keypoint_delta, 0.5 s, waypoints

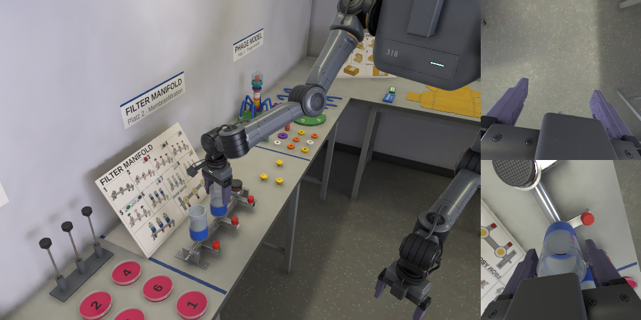R -76 759 921, 0 100 0, 71 -1 -70, 71. L 411 842 564, 0 100 0, -65 0 76, 94. Base. Camera 904, 0 56 83, 100 0 0

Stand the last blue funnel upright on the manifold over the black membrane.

R500479499475499420523499584 L500500500 B500500500
